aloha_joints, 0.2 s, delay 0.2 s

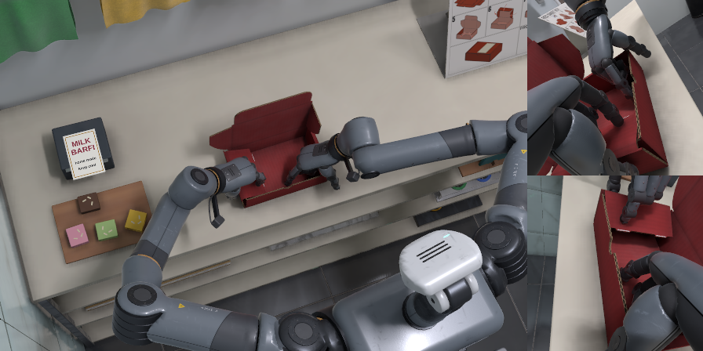R joints 59 62 -80 122 70 -43 25, 456 -43 20, -25 2 -97, 59 80 -14, 71, tips 17 -12 122, 29 106 123, 6 44 75, -13 40 66. L joints 72 74 -102 101 -25 32 88, 498 117 59, 2 -19 -98, -16 97 -19, 30, tips 17 -12 124, 26 -74 125, 6 -44 75, -13 -40 67. Torso joints 669. Base. Camera -21 435 1779, 29 -20 -94, -42 -91 6
[1.259, 1.300, -1.777, 1.760, -0.434, 0.552, 1.534, 0.31, 0.017, -0.012, 0.124, 0.026, -0.074, 0.125, 0.006, -0.044, 0.075, -0.013, -0.040, 0.067, 1.033, 1.083, -1.397, 2.121, 1.216, -0.752, 0.441, 0.74, 0.017, -0.012, 0.122, 0.029, 0.106, 0.123, 0.006, 0.044, 0.075, -0.013, 0.040, 0.066, 0.669, 0.000, 0.000, 0.000]

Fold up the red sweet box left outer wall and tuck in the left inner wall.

[1.130, 1.283, -1.686, 1.696, -0.334, 0.647, 1.338, 0.20, 0.017, -0.020, 0.123, 0.025, -0.067, 0.123, 0.006, -0.044, 0.072, -0.013, -0.040, 0.064, 1.054, 1.027, -1.433, 2.065, 1.247, -0.832, 0.441, 0.58, 0.018, -0.013, 0.122, 0.028, 0.090, 0.127, 0.006, 0.044, 0.074, -0.013, 0.040, 0.067, 0.668, 0.000, 0.000, 0.000]
